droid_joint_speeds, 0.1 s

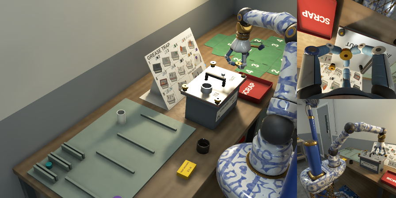R joints 82 38 52 80 -30 76 -108, 389 -391 231, 0 0 -100, 19 98 0, 23, tips 0 -22 131, 17 9 132, -16 9 131. Torso joints 577. Base. Camera -135 978 1057, 50 -64 -59, -79 -61 -1

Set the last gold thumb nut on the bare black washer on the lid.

[0.02, 0.10, -0.10, 0.17, -0.07, -0.26, 0.02, 0.95, 0.000, 0.000, 0.000, 0.000, 0.000, 0.000, 0.000, 0.000, 0.000, 0.000, 0.000, 0.000, 0.00]
